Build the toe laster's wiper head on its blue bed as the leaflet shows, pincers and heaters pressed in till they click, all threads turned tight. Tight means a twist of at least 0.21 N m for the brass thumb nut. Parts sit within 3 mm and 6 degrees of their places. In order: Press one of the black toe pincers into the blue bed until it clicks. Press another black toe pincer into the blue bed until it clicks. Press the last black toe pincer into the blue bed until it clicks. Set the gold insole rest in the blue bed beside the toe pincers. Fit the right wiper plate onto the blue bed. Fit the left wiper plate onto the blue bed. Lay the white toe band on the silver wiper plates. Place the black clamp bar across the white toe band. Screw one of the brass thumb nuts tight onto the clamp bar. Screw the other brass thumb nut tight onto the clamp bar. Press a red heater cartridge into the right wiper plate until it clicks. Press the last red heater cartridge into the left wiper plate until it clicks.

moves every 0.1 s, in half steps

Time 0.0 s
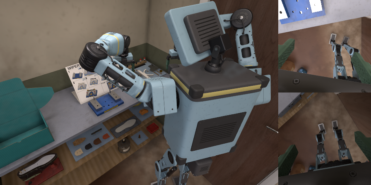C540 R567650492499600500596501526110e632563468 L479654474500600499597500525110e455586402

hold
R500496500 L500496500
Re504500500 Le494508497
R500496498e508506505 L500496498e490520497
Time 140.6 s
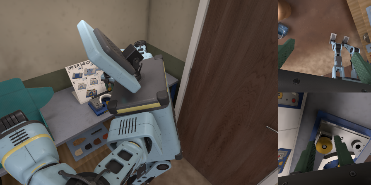C540 R448709501500600500596500472036e508642548 L417653319501600500504500600110e477599272

R500500500500414500500
R500500500500396500500
R500500500500392500500
R500500500500390500500
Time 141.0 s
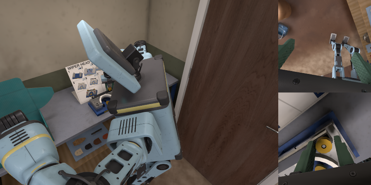C540 R448709501500600501591500541036e508642548 L417653319501600500504500600110e477599272

R500500500500390500500
R500500500500392500500
R500500500500392500500
R498500500500392500500
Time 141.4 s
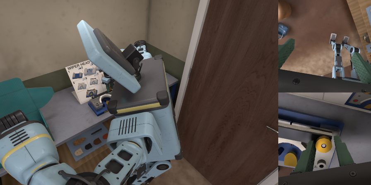C540 R448709501499600501542500591036e508641548 L417653319501600500504500600110e477599272

R498500500500392500500
R500500500498392500500
R500500500500392500500
R500500500500390500500
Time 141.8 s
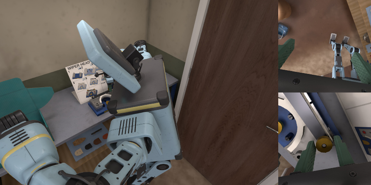C540 R448709501499600500454499589036e508641548 L417653319501600500504500600110e477599272

R500500498500392500500
R500500500500392500500
R500500500500392500500
R500500500500392500500e502506500 Le500500500
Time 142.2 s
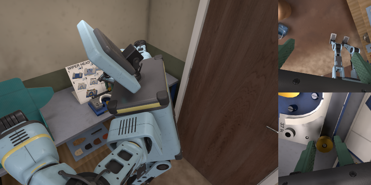C540 R448709501499600500404499527036e507641548 L417653319501600500504500600110e477599272

R500500500500392502500
R500498500500390502500
R502500500500392500500
R500500500500392500500
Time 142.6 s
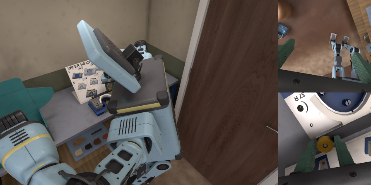C540 R448708501499600500414499449036e508642548 L417653319501600500504500600110e477599272

R498500500500392500500
R500500500500392500500
R500500498500392500500
R500500498500392500500
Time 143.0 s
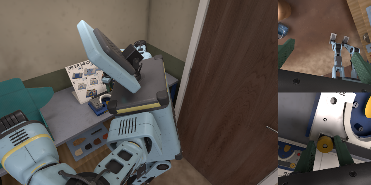C540 R448708501500600500478500402036e507642548 L417653319501600500504500600110e477599272

R500500500500398500500
R500500502500436500500
hold
R500500500
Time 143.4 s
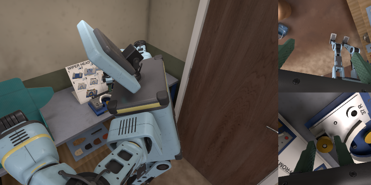C540 R448708501500600500527500404036e507642548 L417653319501600500504500600110e477599272

R500500500500500500464
hold
hold
hold
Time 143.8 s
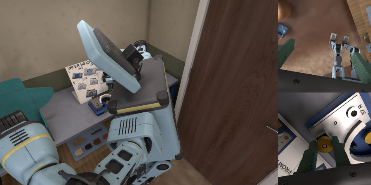C540 R448708501500600500527500404028e507642548 L417653319501600500504500600110e477599272

R500500500500508500500
R500500500500546500500
R500500500500586500500
R500500500500604500500
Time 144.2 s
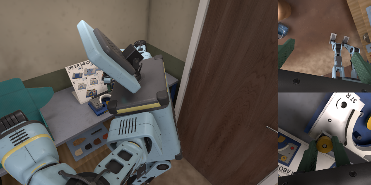C540 R448709501500600500484500401028e507641548 L417653319501600500504500600110e477599272

R500500500500608500500
R500500500500608500500
R500500500500608500500
R500500500500608500500
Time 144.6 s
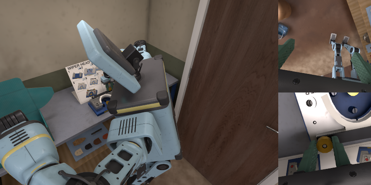C540 R448709501499600500417499444028e507641548 L417653319501600500504500600110e477599272

R500500500500608500500
R500500500500608500500
R500500500500608500500e502508500 Le498500500
R500500500500608500500
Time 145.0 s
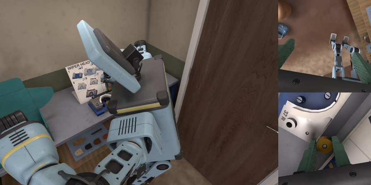C540 R448709500499600500401499516028e508641548 L416653319501600500504500600110e477599272

R500500500500620498500
R502500500500616498500
R502500500500608500500
R502500500500608500500
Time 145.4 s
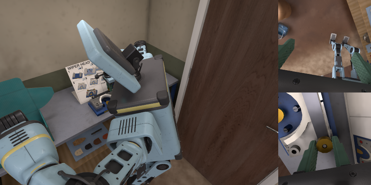C540 R448709501499600500448499586028e508642548 L416653319501600500504500600110e477599272

R502500500500608498500
R502500500500608498500
R502500500500608500500
R502500500500608500500
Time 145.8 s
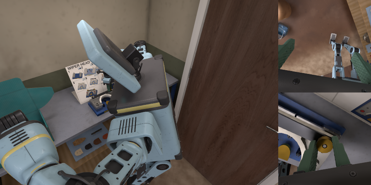C540 R448709501499600501526500596028e507642548 L416653319501600500504500600110e477599272

R502500500500608500500
R502500500500608500500
R502500500498610500500
R502500500498610500500
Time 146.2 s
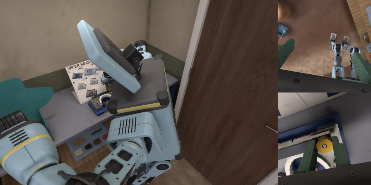C540 R448709501499600500589501547028e507642548 L416653319501600500504500600110e477599272

R502500500500608500500
R502500500500608500500
R500500498500602500500
R500500498500564500500
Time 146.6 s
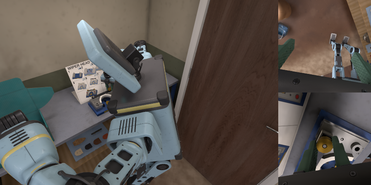C540 R448709501499600500596501474028e507641548 L417653319501600500504500600110e477599272

hold
hold
hold
R500500500500500500510
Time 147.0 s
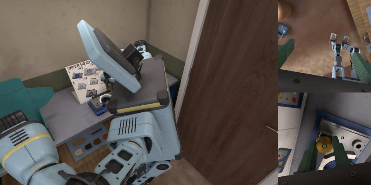C540 R448709501499600500595501470029e507641548 L417653319501600500504500600110e477599272

R500500500500500500508
R500500500
hold
R500500500500476500500
R500500500500432500500
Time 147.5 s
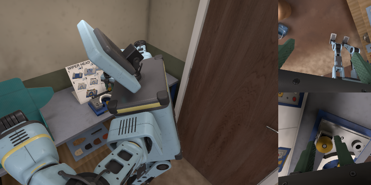C540 R448709501499600500597501477036e507641548 L417653319501600500504500600110e477599272

R500500500500402500500
R500500500500394500500
R500500500500392500500
R500500500500392500500
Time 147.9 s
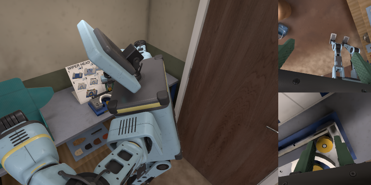C540 R448709501499600500586501551036e507641548 L417653319501600500504500600110e477599272

R500500500500392500500
R500500500500390500500
R500500500500390500500
R500500500500392500500
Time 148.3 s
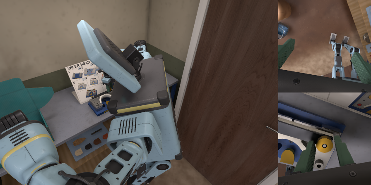C540 R448709501499600500532500595036e507641548 L417653319501600500504500600110e477599272

R500500500500392500500
R500500500500392500500
R500500500500392500500
R500500500500392500500
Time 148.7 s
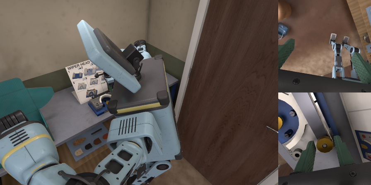C540 R448709501499600500444500583036e507641548 L417653319501600500504500600110e477599272

R500500500500392500500
R500500500500392500500
R500500500500392502500
R500500500500392502500
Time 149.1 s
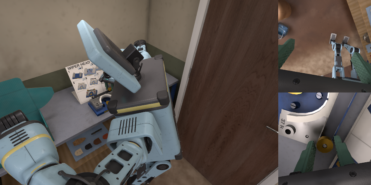C540 R448709501499600500404500527036e507641548 L417653319501600500504500600110e477599272

R500500500500392500500
R500500500500392500500
R500500500500392500500
R500500500500392500500
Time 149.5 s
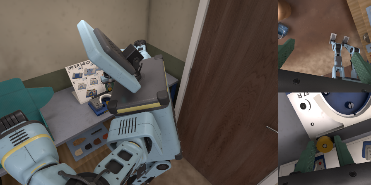C540 R448709501499600500420500440036e507640548 L417653319501600500504500600110e477599272

R500500500500392500500
R500500500500392500500e502506500 Le500500500
R500500500500390502500
R498500500500390502500
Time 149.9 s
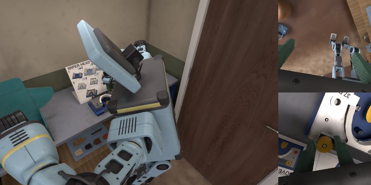C540 R448709501499600500489500401036e507641548 L417653319501600500504500600110e477599272

R502500500500416500500
R500500500500460500500
hold
hold
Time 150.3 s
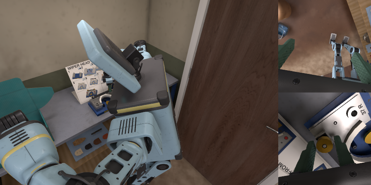C540 R448709501499600500527500404036e507641548 L417653319501600500504500600110e477599272

R500500500500500500464
hold
hold
hold
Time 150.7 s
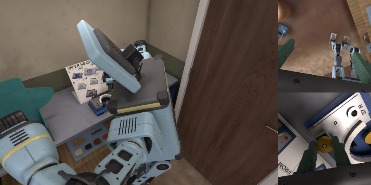C540 R448709501499600500527500404029e507641548 L417653319501600500504500600110e477599272

R500500500500524500500
R500500500500568500500
R500500500500598500500
R500500500500608500500
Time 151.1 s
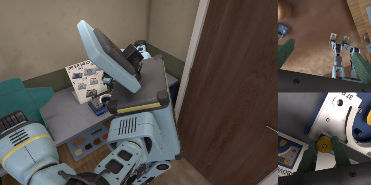C540 R448709501499600500475500403029e507641548 L417653319501600500504500600110e477599272

R500500500500608500500
R500500500500608500500
R500500500498608500500
R500500500498610500500
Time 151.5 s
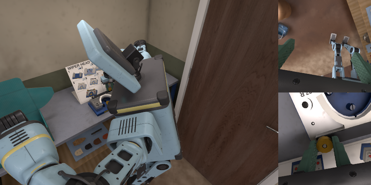C540 R448709501499600500412499452029e507641548 L417653319501600500504500600110e477599272

R500500500500610500500
R500500500500608500500
R500500500500608500500
R500500500500608498500
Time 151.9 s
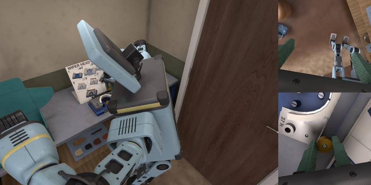C540 R448709501499600500405499531029e507641548 L417653319501600500504500600110e477599272

R500500500500608498500
R500500500500608500500
R500500500500608500500
R500500500498608500500
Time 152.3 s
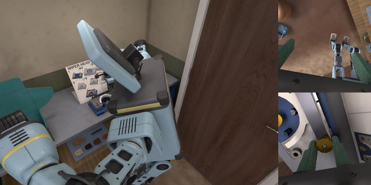C540 R448709501499600501457499590029e507641548 L417653319501600500504500600110e477599272

R500500500498608500500
R500500500500608500500
R500500500500608500500e502508500 Le500500500
R500500500498610500500
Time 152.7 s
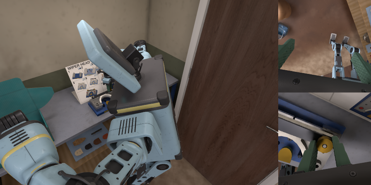C540 R448709501499600501533500594029e507641548 L417653319501600500504500600110e477599272

R500500500498614500500
R500500500498612500500
R500500500500610500500
R500500500500608500500
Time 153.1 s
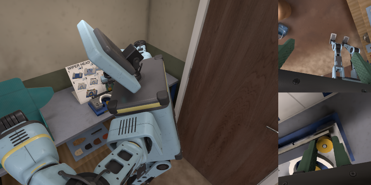C540 R448709501499600501593501537029e507641548 L417653319501600500504500600110e477599272

R500500500500608500500
R500500500500610500500
R500500500500586500500
R500500500500540500500
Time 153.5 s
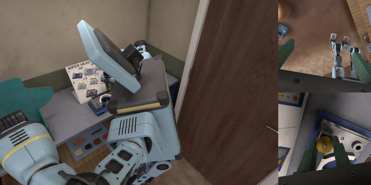C540 R448709501499600501596501471029e507641548 L417653319501600500504500600110e477599272

hold
hold
R500500500500500500510
R500500500500500500507
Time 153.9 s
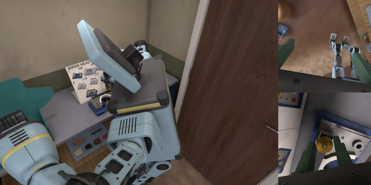C540 R448709501499600501595501470039e507641548 L417653319501600500504500600110e477599272

hold
hold
R500500500500492500500
R500500500500456500500
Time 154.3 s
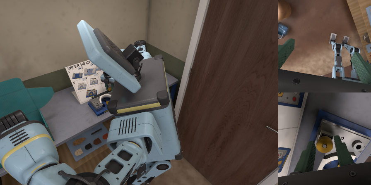C540 R448709501499600501597501476036e507641548 L417653319501600500504500600110e477599272

R500500500500414500500
R500500500500394500500
R500500500500392500500
R500500500500392500500
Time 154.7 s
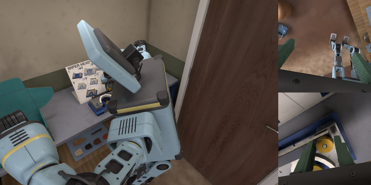C540 R448709501499600501591501542036e507641548 L417653319501600500504500600110e477599272

R500500500500392500500
R500500500500392500500
R500500500500392500500
R500500500500392500500
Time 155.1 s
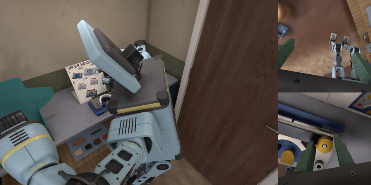C540 R448709501499600500522500597036e507641548 L417653319501600500504500600110e477599272

R500500500500392500500
R500500500500392500500
R500500500500392500500
R500500500500392500500
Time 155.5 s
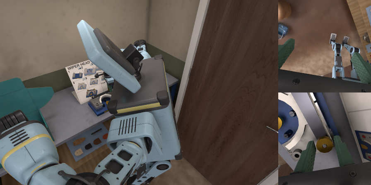C540 R448709501499600500444499583036e507641548 L417653319501600500504500600110e477599272

R500500500500392500500
R500500500500392500500
R500500500500392500500
R500500500500392500500e502506500 Le500500500
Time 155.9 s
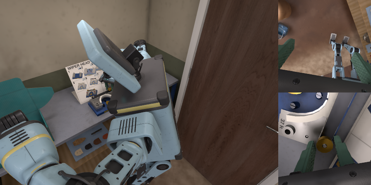C540 R448709501500600500401500517036e507640548 L417653319501600500504500600110e477599272

R500500500500392502500
R498500500500392502500
R502500500500392500500
R500500500500392500500
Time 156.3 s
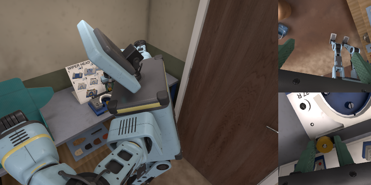C540 R448709501499600500420499440036e507641548 L417653319501600500504500600110e477599272

R500500500500392500500
R500500500500392500500
R500500500500390500500
R500500500500392502500
